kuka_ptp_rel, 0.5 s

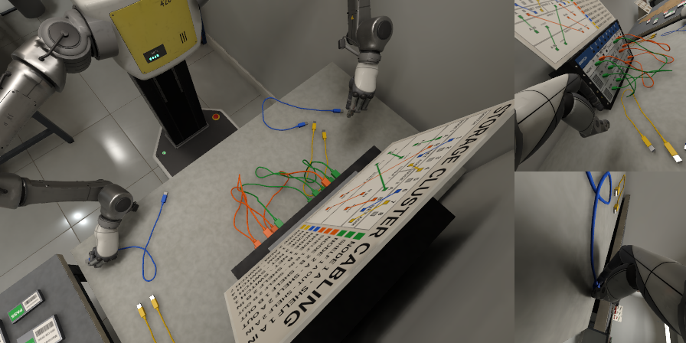R joints 60 79 -125 119 9 -91 95, 423 -588 13, -25 -78 -58, 95 -30 0, 2, tips 16 36 136, 17 63 137, 7 47 80, -11 43 71. L joints 97 85 -132 105 21 19 68, 623 348 193, 14 -21 -97, -66 71 -25, 11, tips 15 -31 134, 16 -70 135, 7 -47 80, -11 -43 71. Torso joints 693. Base. Camera 830 -220 941, -29 24 -93, 65 76 -1

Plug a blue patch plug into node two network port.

R: PTP_REL {A1 0.48, A2 0.78, A3 0.19, A4 1.09, A5 0.05, A6 -0.45, A7 -0.59}
R: GRIP(0.0)
R: SET_thumb({thumb_x 2.2, thumb_y 26.2, thumb_z -11.5})
R: SET_index({index_x 5.2, index_y -24.3, index_z -13.0})
R: SET_middle({middle_x 0.1, middle_y 0.1, middle_z -5.3})
R: SET_ring({ring_x 0.0, ring_y 0.4, ring_z -4.9})
L: PTP_REL {A1 -0.02, A2 0.08, A3 0.01, A4 0.03, A5 -0.01, A6 0.03, A7 -0.05}
L: GRIP(11.7)
